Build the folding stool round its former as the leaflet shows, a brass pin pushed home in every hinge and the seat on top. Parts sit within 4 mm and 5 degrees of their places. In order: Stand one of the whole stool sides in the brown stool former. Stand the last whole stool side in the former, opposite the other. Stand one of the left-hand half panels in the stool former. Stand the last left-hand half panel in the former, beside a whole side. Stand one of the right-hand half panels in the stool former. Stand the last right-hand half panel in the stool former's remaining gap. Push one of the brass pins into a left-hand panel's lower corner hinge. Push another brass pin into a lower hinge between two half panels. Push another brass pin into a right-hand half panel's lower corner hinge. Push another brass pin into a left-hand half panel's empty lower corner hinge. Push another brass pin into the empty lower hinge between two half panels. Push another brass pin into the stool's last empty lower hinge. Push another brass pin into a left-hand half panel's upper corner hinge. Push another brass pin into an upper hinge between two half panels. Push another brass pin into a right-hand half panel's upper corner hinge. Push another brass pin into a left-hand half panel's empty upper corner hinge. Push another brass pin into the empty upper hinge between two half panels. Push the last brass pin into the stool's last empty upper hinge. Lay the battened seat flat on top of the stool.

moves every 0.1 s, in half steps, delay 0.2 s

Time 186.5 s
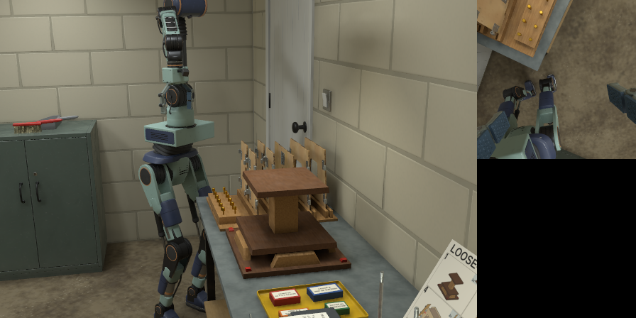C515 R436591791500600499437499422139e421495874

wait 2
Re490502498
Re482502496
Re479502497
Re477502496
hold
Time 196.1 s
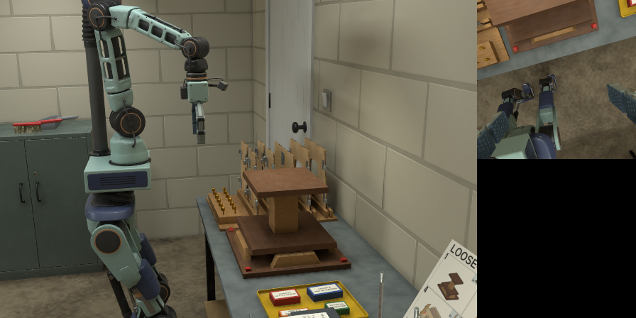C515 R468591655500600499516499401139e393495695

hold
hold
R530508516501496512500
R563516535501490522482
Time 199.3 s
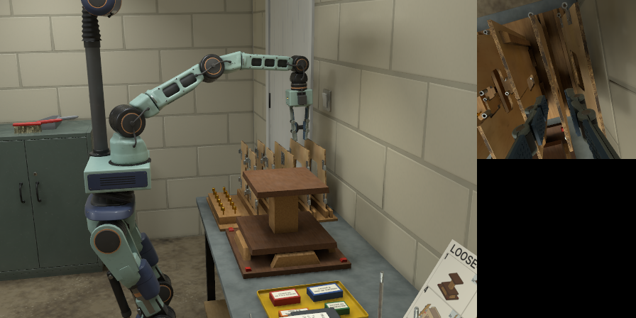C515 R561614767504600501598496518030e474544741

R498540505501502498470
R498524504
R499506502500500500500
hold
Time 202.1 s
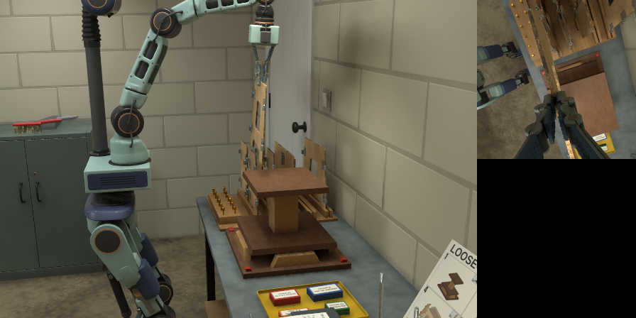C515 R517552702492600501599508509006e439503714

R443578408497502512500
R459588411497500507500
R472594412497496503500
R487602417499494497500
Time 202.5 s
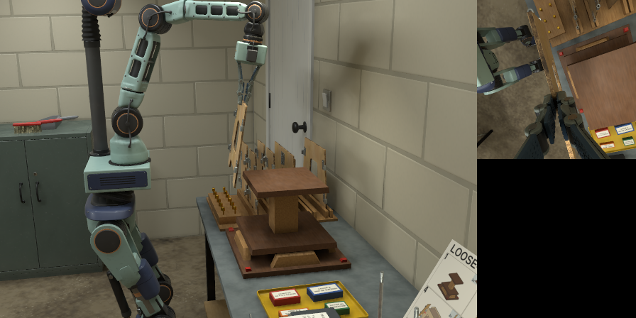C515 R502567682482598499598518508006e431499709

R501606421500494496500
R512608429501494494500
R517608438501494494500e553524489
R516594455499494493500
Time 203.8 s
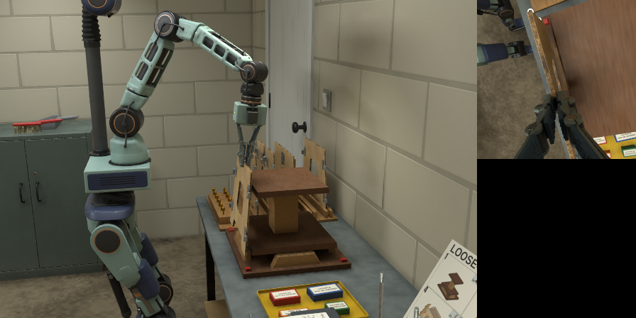C515 R503610655488599498598512516006e445505703

R513532506500498500500
R505524502
R502520501
R500512500
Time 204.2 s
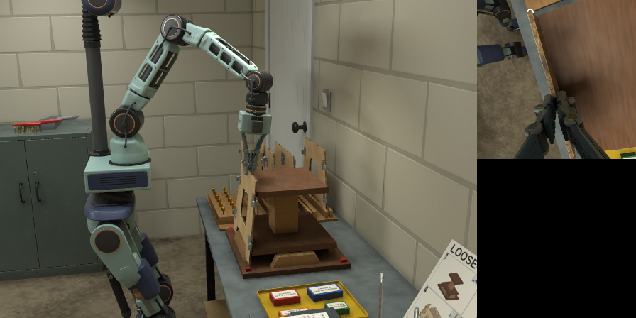C515 R507618657488599498598513517006e451509702

hold
hold
R500504500500502500518
hold
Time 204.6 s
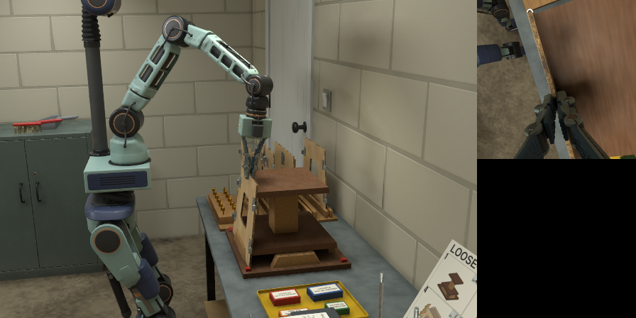C515 R507620657488599498598512517006e451509702

R501502498500500500500
hold
hold
hold
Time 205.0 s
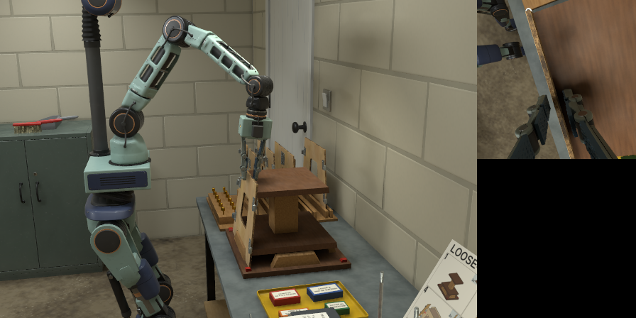C515 R507621656488599498598512516024e452510702

R501484503
R506458505
R519446522
R536456551500500496500
R553474581501500494500e500500533
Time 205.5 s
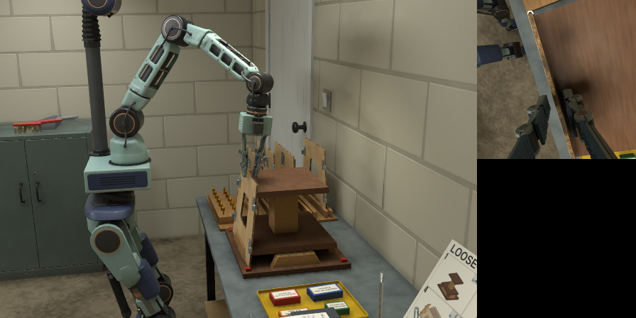C515 R508617657488599498598512516024e450509702

R564490601501500494500
R569500610501498494503
R568500612501498492500
R568498612502498490500
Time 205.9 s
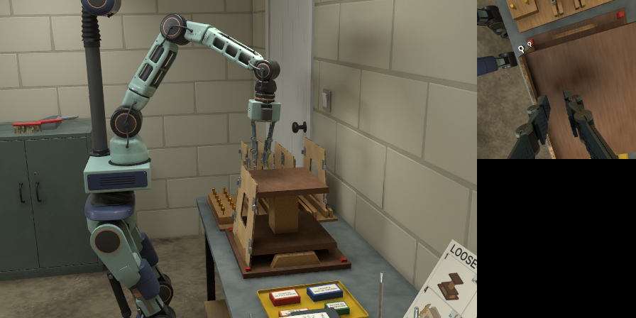C515 R518610673492600498598508516025e449508709

R569496615502500490500
R567496614502500490500
R569498615502498490500e524524544
R569498615502498490503e525530546
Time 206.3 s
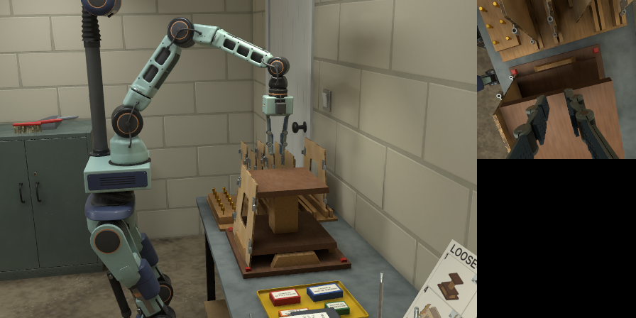C515 R535610701499600499598501517027e454512718

R567500614503500488500
R566502616504500486500
R564502615502500486500
R564502615502500486500
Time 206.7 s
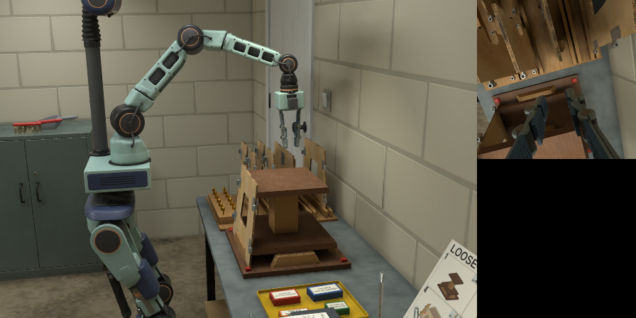C515 R548609723505600500598495518030e459518726

R566500616505500485500
R565500613506498483500
R564500615506500483500
R556508600504500486500
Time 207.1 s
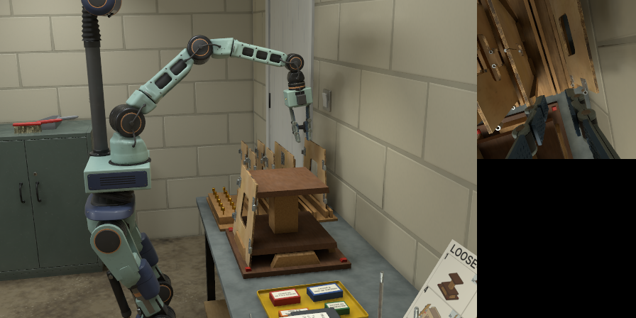C515 R562610748515599502597485518031e466528735

R542524572502500490500
R527526538503500493500
R511512514
hold
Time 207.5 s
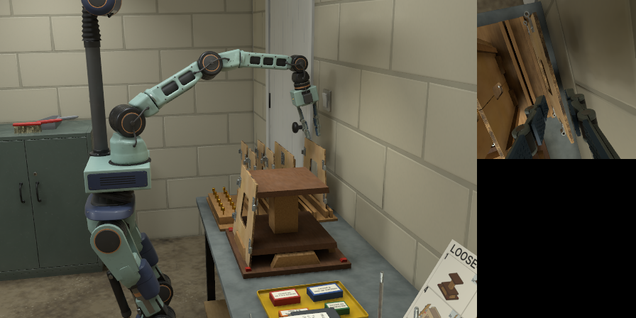C515 R574612769523597504596476517031e473542742

hold
R502500501
hold
hold
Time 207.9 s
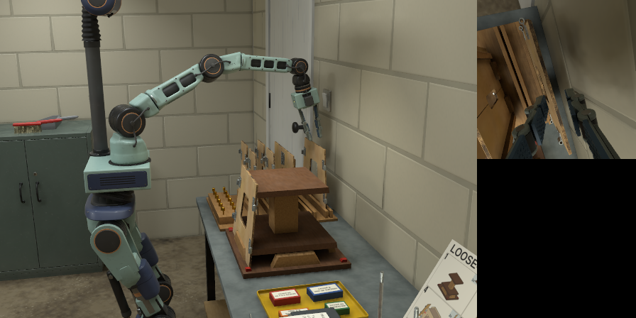C515 R575614771525597505595474517031e473544742

R501518498
R501536498
R502544501498498499500
R502538501498498499470e499510513
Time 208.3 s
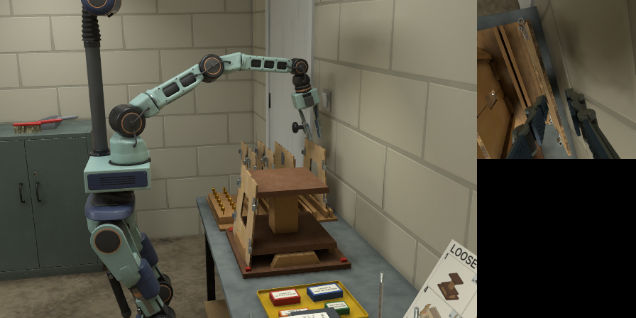C515 R576615771525597505595474517031e473544742

R500524500
R500508500
hold
hold
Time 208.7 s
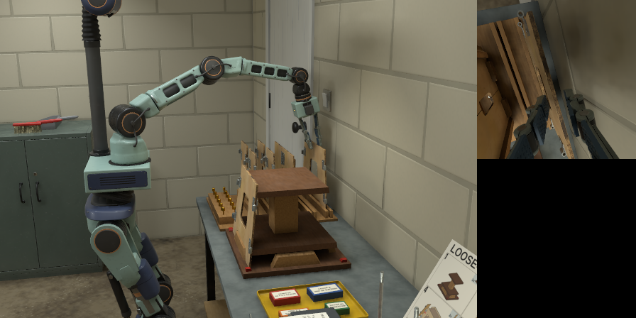C515 R576623771525597505595474518017e473546744

hold
R502494501
R502470501
R501442498
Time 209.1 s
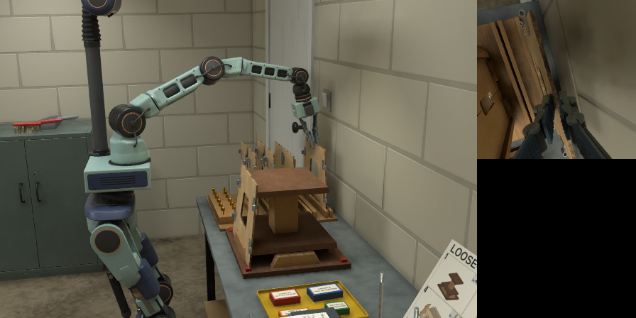C515 R575623771524597504595475518010e474546744

R493422486503504497500
R483418470506506501500
R465416447510512502500
R446418425511518505500
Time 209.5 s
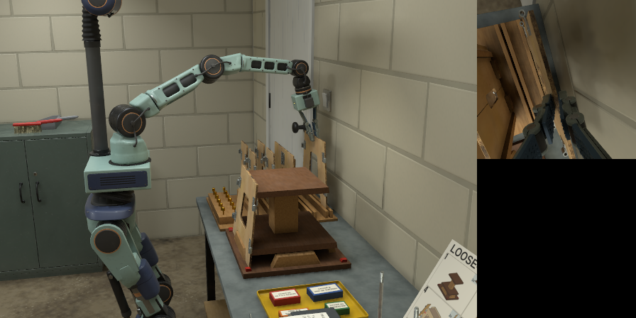C515 R574611769525597505595475516006e472540741

R439416416512524503500
R440418414514528504500
R441420416515532505500
R444418420515538505500e438440463
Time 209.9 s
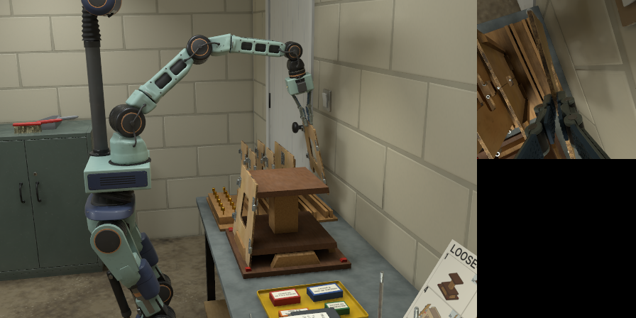C515 R564593753523597510597476500006e458519732

R444414420516546503500e433446468
R445412422519552502500
R445414418520562505500
R448422417521570507500
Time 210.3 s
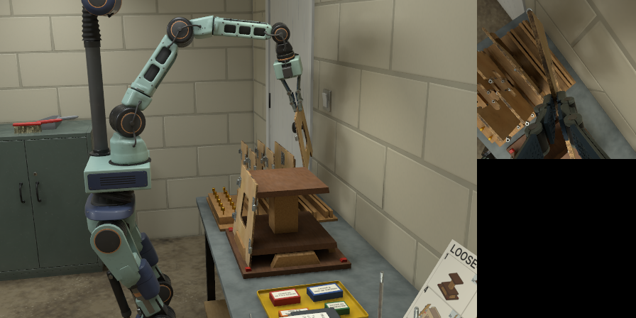C515 R553578738525596515594480473006e447509725

R455438420519574511500
R460454423518578513500
R474474427517580512500
R486486430517580512500
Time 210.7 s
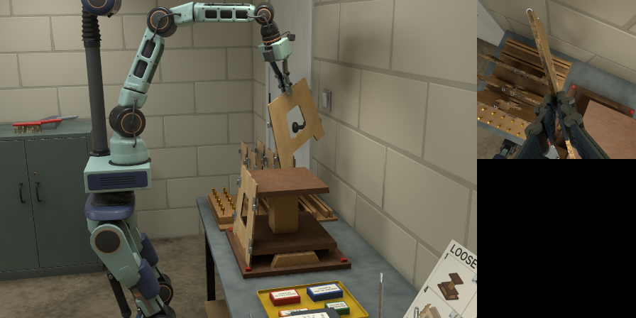C515 R541560718528595515563494423006e433500717

R500500436515578511500
R516510439516580507500e526512510
R536524446517580506500e542520515
R551534451518578504500e558526513
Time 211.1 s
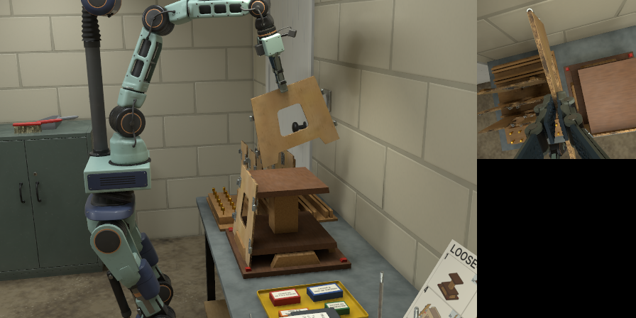C515 R539558703528596510506508401006e435501717

R564548450518580504500
R571558449519580502500
R573572445518578504500
R570582442517572506500
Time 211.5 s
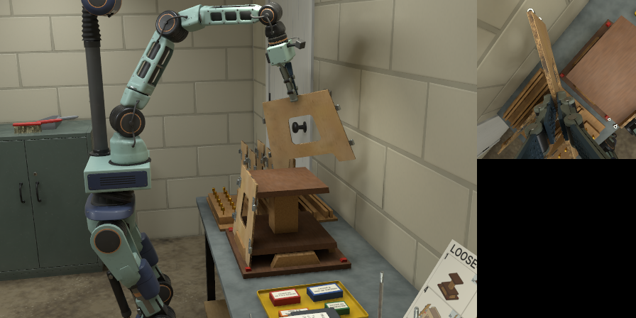C515 R548566694528596507455520413006e446507719

R558592436513564510500
R543596434511556514500
R526602433508548517500
R514602436504540515500
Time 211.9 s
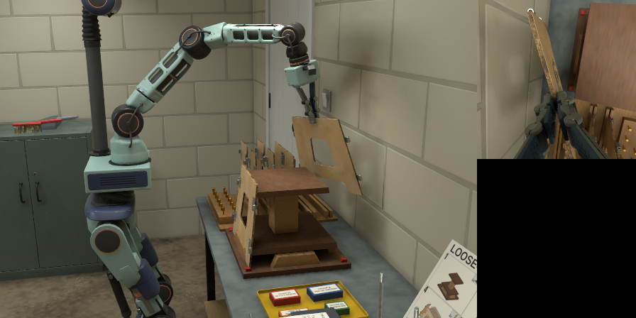C515 R563583681525597504415524452006e465521715

R504588451501526512500
R499566473501514507500
R498536490e512520503
R497510497500502500500e503508508
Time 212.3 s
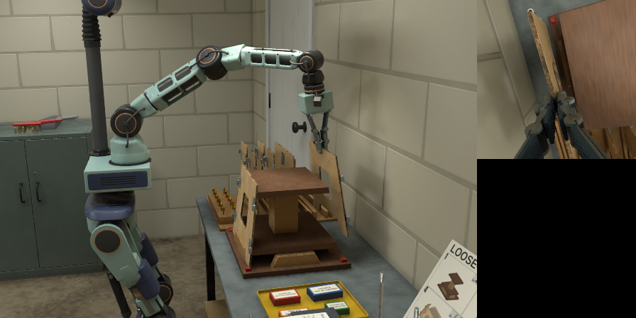C515 R566605667514599502403514481006e478537706

Re500500504
hold
R497500501
R487518499
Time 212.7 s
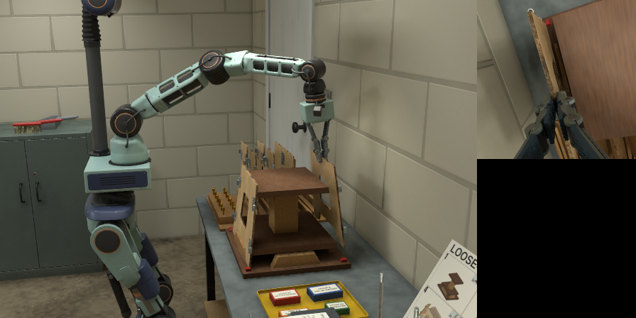C515 R566610666512599502402513484006e480540707

R478534499
R478538499
R485530500499500502500
R494524499
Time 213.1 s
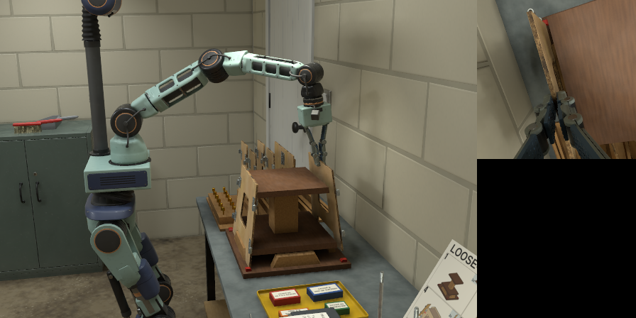C515 R564615666513599502402513484006e479538709

R498520499
R498512499
R498502499500502500500
R500500500
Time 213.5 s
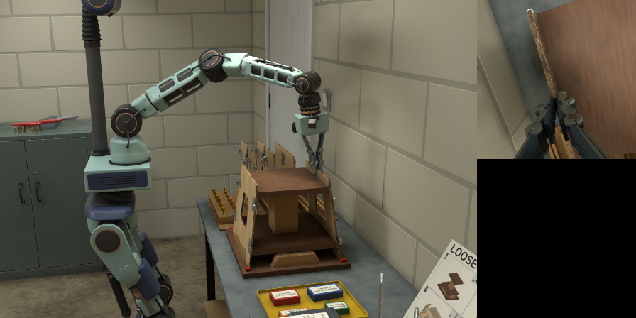C515 R562621666512599502402512483006e479539711

hold
R500502500500500500518
hold
hold
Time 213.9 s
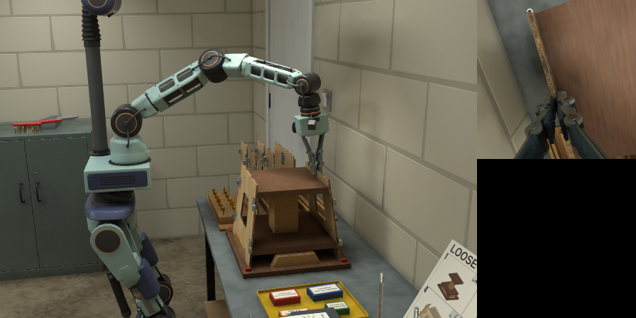C515 R562621666512599502402512484006e479539711

hold
R500494500
R496470500
R489448506
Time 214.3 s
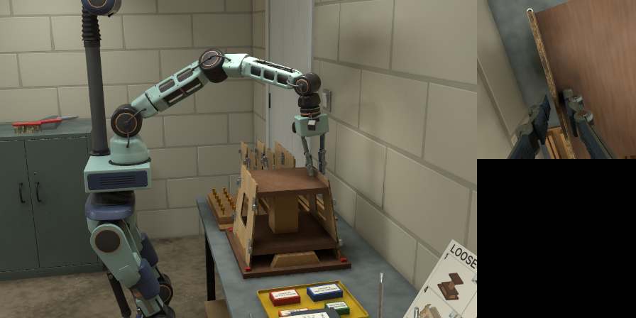C515 R562621666512599502402512484024e479539711

R477448536504500502500
R466464566507502503500
R455482594510502507500
R448494610512502508503e458462558
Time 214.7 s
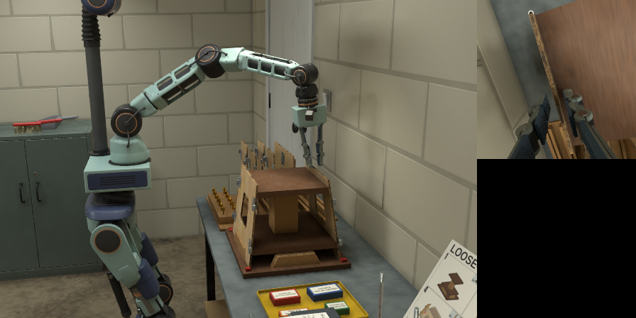C515 R559613669512599503402512484025e476534712

R447498617510500507500e455464561
R446496620509498509500e450466557
R444494619507498510500
R445496618505498509500
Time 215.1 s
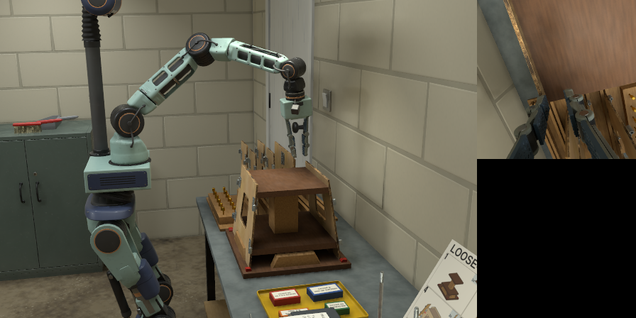C515 R547610695508599511401509486027e463522728

R444496619503498508500
R444496615500498509500
R444498615499498508503e447484549
R444500615498498505500e445488548
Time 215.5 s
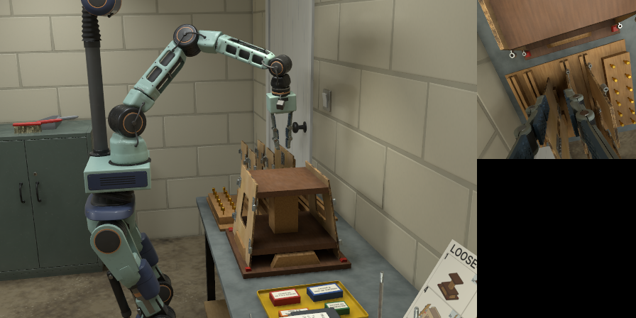C515 R537609717503599513401505485027e454517735

R444502615496498505500
R443502612494498504500
R442504614492498503500
R441502616492498503500
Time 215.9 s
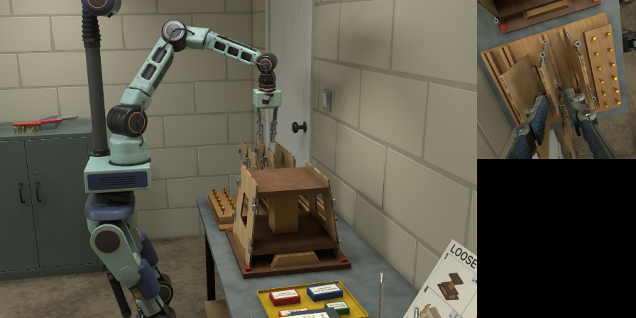C515 R524609743500599511401501484030e441514745

R442504614491498500500e446506546
R444508609490498498500
R455518585490498498500
R471526555494500499500
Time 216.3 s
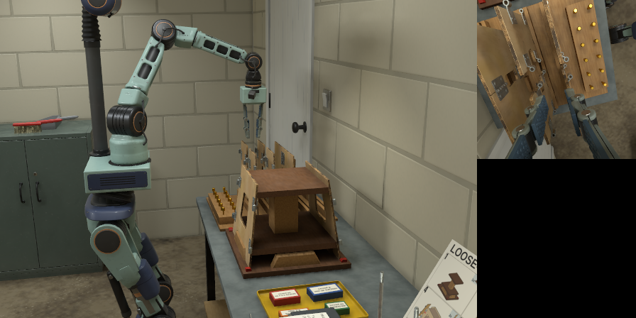C515 R512609768499600504402499482031e429513754

R487520525
R497508507
hold
hold
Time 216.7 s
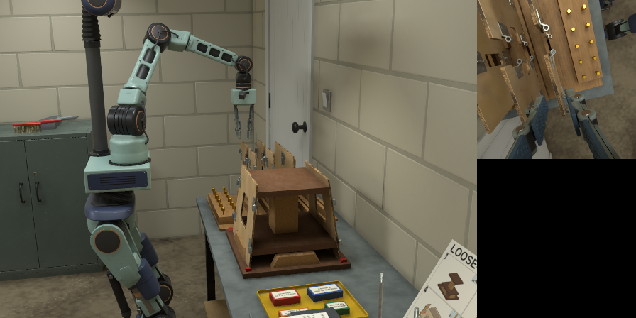C515 R505614781500600498402500482031e423516761

R501516498
R501532498500498500500
R501540498
R499536497500498500470
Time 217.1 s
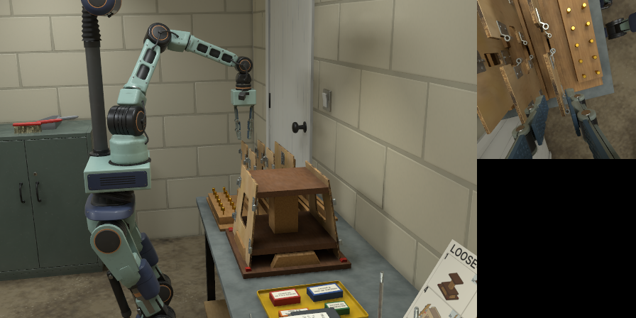C515 R505616781500600499402500482031e424517762

R499520497
hold
R500500500
hold
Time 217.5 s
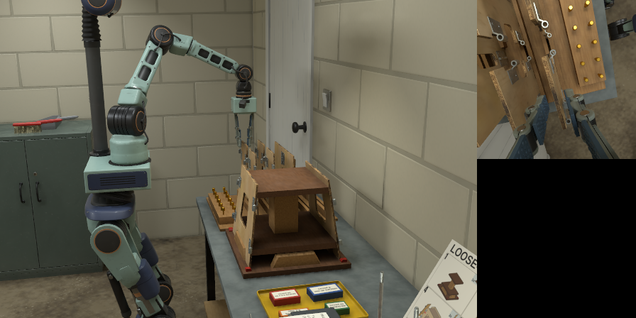C515 R505622780500600499402499481018e425518763

hold
R500496500
R500472500
R498444499
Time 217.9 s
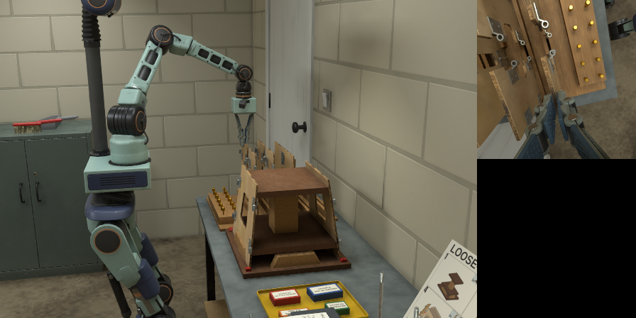C515 R505622780500600499402500481006e425518763

R484424491501500503500
R469420477503498508500e475464462
R449430448505492513500
R437444421505488518500
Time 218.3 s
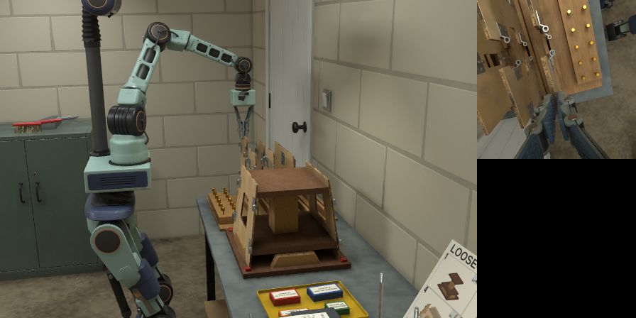C515 R503612780499600499402499481006e423514759

R444462396502486516500
R459478383499484513500
R475490375497484512500
R487496369496484509500
